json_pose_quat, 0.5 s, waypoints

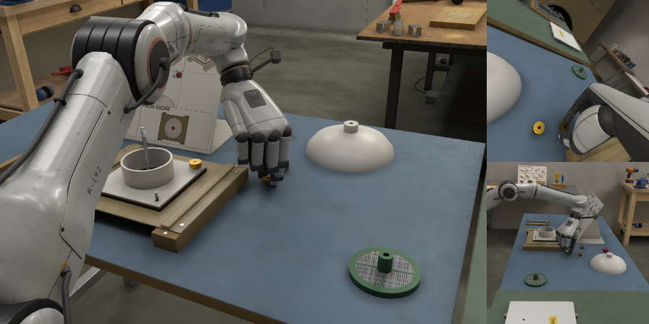R 705 30 23, 0 1 -100, -58 -82 0, 6, tips 22 46 176, 22 86 178, 9 63 97, -14 57 86, -30 57 78. Base. Camera -95 -347 526, 78 42 -47, 46 -89 -4
{"arm": {"position": [0.705, 0.030, 0.023], "rotation": [0.002, -0.953, 0.303, 0.002], "gripper": 0.006, "thumb": [0.022, 0.046, 0.176], "index": [0.022, 0.086, 0.178], "middle": [0.009, 0.063, 0.097], "ring": [-0.014, 0.057, 0.086], "little": [-0.030, 0.057, 0.078]}, "base": [0.000, 0.000, 0.000]}

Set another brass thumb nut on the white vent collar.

{"arm": {"position": [0.678, 0.043, 0.079], "rotation": [0.003, -0.954, 0.301, 0.001], "gripper": 0.000, "thumb": [0.023, 0.058, 0.173], "index": [0.024, 0.075, 0.175], "middle": [0.009, 0.063, 0.089], "ring": [-0.014, 0.060, 0.080], "little": [-0.031, 0.059, 0.073]}}
